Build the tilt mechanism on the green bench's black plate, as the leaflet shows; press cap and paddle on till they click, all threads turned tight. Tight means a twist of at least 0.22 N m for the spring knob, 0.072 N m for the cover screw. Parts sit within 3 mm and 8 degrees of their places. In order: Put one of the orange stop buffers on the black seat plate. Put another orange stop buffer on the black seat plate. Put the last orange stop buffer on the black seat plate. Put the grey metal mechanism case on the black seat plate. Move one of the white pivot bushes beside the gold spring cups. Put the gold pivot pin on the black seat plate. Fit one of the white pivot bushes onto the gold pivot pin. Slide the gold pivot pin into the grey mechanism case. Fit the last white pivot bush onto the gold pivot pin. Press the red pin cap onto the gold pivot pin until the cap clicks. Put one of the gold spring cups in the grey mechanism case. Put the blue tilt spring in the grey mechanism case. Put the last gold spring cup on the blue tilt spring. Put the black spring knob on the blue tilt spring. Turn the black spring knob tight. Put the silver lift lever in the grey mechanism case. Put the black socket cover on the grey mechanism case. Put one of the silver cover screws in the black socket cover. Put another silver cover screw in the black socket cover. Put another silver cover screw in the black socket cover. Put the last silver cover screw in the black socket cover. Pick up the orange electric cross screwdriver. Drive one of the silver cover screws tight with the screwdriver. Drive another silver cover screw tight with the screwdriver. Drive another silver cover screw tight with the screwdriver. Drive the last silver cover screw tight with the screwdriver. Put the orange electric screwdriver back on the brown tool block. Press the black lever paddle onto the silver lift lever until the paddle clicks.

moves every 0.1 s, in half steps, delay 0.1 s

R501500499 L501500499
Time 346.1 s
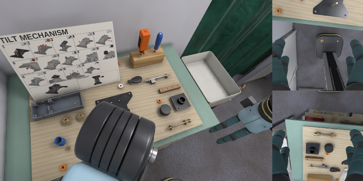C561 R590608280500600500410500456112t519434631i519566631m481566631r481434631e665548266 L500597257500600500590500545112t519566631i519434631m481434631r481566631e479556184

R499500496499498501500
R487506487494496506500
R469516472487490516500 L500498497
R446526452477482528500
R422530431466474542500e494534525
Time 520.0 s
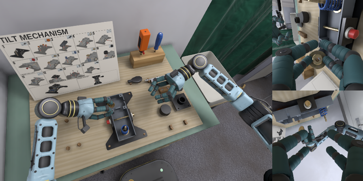C561 R535635319424536445545468417033t519476631i519525631m481525631r481476631e633624297 L492644305582551525448585496002t519511629i519493627m481482631r481518631e455632217

L609490516592542510500
L607490514590540511500
L607490514592538513500
L606492513590536514500
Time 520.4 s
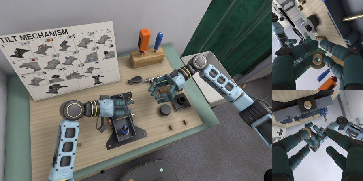C561 R536635319424536445545468417033t519476631i519524631m481524631r481476631e633624297 L511643308586542529449567553002t519511629i519493627m481482631r481518631e463639218

L593492511581530513500
L576492509566522510500
L547494504542512506500
L521498501
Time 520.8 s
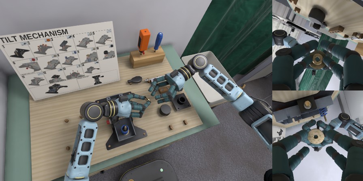C561 R536635319424536445545468417033t519476631i519524631m481524631r481476631e633624297 L526641310588535532456535583002t519511629i519493627m481482631r481518631e470643219

hold
hold
L500498497500500500500
R499500496 L501498499
R490502490
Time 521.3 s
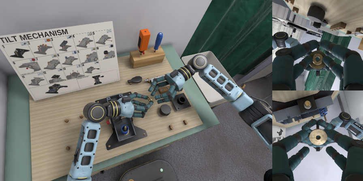C561 R536635319424536445545468417033t519476631i519524631m481524631r481476631e633624297 L526641311588534533456532584002t519511629i519493627m481482631r481518631e470643219

R480506480499502499500
R476508479
R477508480
R486504486
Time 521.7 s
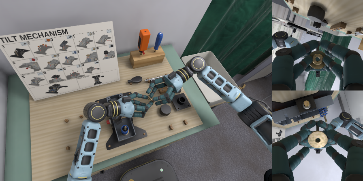C561 R532636316424536446544467417033t519476631i519524631m481524631r481476631e632625296 L526641311588534533456532584002t519511629i519493627m481482631r481518631e471643219

R493502493
hold
hold
hold
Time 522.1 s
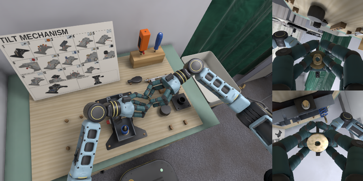C561 R531636315424536446544467416033t519476631i519524631m481524631r481476631e632626296 L526641311588534533456533584002t519511629i519493627m481482631r481518631e471643219

Rt500505500i500495500m500494500r500510500
hold
Rt500505500i500495500m500494500r500505500
Rt500505500i500495500m500494500r500499500
Rt500502499i500498499m500497499r500503499
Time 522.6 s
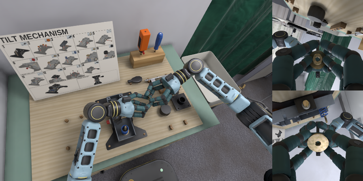C561 R531636315424536446544467416022t519481631i519520631m481518632r481481631e632626296 L526641311588534533456532584002t519511629i519493627m481482631r481518631e471643219

Rt500504498i500493497m500493497r500509497
Rr500510497
Rm500494498r500508498
hold
Ri500494499m500496499
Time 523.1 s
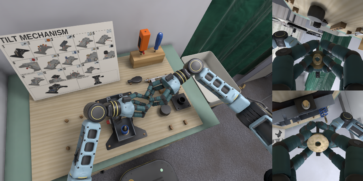C561 R531637315424536446544467416021t519482630i519519630m481517631r481484631e632626296 L526641311588534533456532584002t519511629i519493627m481482631r481518631e471643219

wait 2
Lt500501500i500498501m500510496r500490497
Lt500506501i500491502m500503498r500497498
Lt500512502i500484504m500495500r500505500
Lt500513502i500483503m500492500r500507500
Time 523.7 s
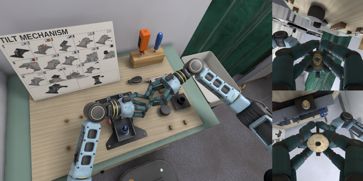C561 R531637315424536446544467416020t519482630i519518631m481517631r481484631e632626296 L526641311588534533456532584009t519515630i519489628m481482631r481518631e471643219

Rt500503499i500495498m500495498 Lr500508501
Rt500501500i500499500m500498500r500501500
Rm500499500 Lt500501500
Rt500500502i500502502m500502502r500495502 Lr500501500
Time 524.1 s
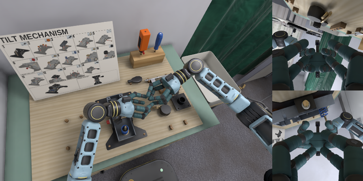C561 R531636315424536446544467416012t519485629i519513629m481512629r481490629e632626296 L526641311588534533456532584034t519526631i519475631m481475631r481525631e470643219

Rt500500501i500499500m500499500r500500501
Ri500501501m500502501r500496501
hold
hold
hold
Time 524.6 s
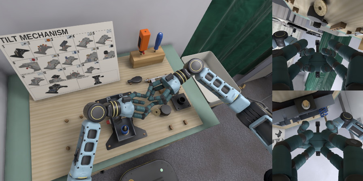C561 R531636315424536446544467416013t519485631i519515631m481514631r481486631e632626296 L526641311588534533456533584035t519526631i519475631m481474631r481526631e471643219

hold
R520490511 L479490490
R538484524501500499500t500493500i500507500m500507500r500493500 L456482482500500503500
R552486527510500487500t500481500i500519500m500519500r500481500 L443476474496500513500
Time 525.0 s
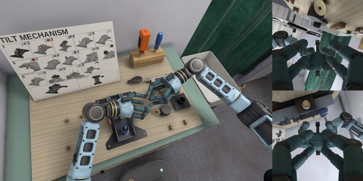C561 R534635317424536446544467416016t519484631i519516631m481515631r481484631e633625296 L523640309588534533456532584035t519526631i519475631m481474631r481526631e469643218

R555500518521498473500t500482500i500519500m500519500r500481500 L449474474490500527500
R549522501538496453500t500488500m500514500 L467476479480502551500
R547542487551496438500r500494500 L486480483474502574500
R544552479559494427500 L499484484467502589500
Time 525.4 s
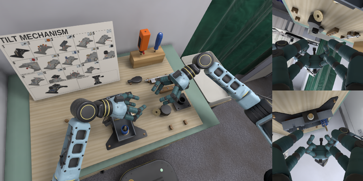C561 R543639319437562455538474411051t519466631i519534631m481533631r481466631e638618299 L516637306576559527449528581035t519526631i519475631m481474631r481526631e460635222

R542558477561494422500 L501486484466500596500
R541558476559494421500 L503488486465500598500e504400626
R537558477557492424500 L503488489467500595500e511380622
R531548480550494434500 L501488490473498583500e518380603
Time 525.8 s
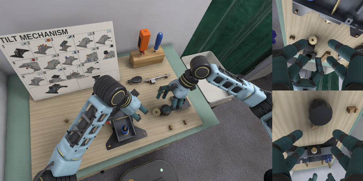C561 R551650315476595482533491406053t519466631i519535631m481534631r481466631e636612303 L516636303530595510437512577035t519526631i519475631m481474631r481526631e459618242

R524538484540494446500 L500490492479498566500e521396578
R514522489524496468500 L499494493487500541500e518434547
R507510493 L499496496
hold
